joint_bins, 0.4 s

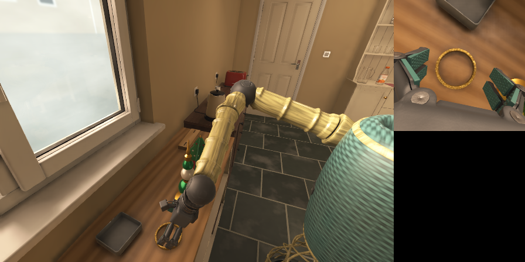R joints 105 -7 72 104 72 65 89, 565 363 52, 40 21 -89, 49 -87 1, 112. Torso joints 524. Camera 264 637 665, 51 -71 -48, -80 -60 4

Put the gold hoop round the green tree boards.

121 124 121 119 122 123 127 255 128
